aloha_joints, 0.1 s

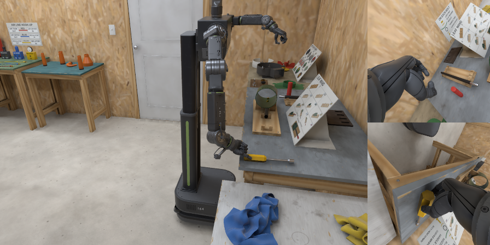R joints 32 73 -121 53 53 64 -74, 295 -577 900, 91 -13 -40, -6 90 -44, 11, tips 13 25 104, 12 61 104, 5 38 53, -9 36 47, -18 35 43. L joints 78 96 -75 117 102 -44 -12, 460 360 1252, 18 -11 -98, -85 49 -21, 8, tips 15 -25 90, 15 -54 92, 5 -36 62, -8 -34 55, -18 -33 50. Torso joints 923. Base. Camera 270 -1672 1595, -23 87 -43, 97 24 -3
[1.363, 1.668, -1.309, 2.044, 1.772, -0.762, -0.206, 0.10, 0.015, -0.025, 0.090, 0.015, -0.054, 0.092, 0.005, -0.036, 0.062, -0.008, -0.034, 0.055, -0.018, -0.033, 0.050, 0.561, 1.282, -2.115, 0.927, 0.929, 1.120, -1.283, 0.14, 0.013, 0.025, 0.104, 0.012, 0.061, 0.104, 0.005, 0.038, 0.053, -0.009, 0.036, 0.047, -0.018, 0.035, 0.043, 0.923, 0.000, 0.000, 0.000]

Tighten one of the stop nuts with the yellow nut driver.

[1.363, 1.668, -1.309, 2.044, 1.772, -0.762, -0.206, 0.09, 0.014, -0.025, 0.090, 0.014, -0.055, 0.092, 0.005, -0.036, 0.062, -0.008, -0.034, 0.055, -0.018, -0.032, 0.049, 0.561, 1.281, -2.114, 0.926, 0.930, 1.121, -1.284, 0.00, 0.014, 0.033, 0.101, 0.013, 0.050, 0.101, 0.005, 0.038, 0.053, -0.009, 0.036, 0.047, -0.018, 0.034, 0.043, 0.923, 0.000, 0.000, 0.000]
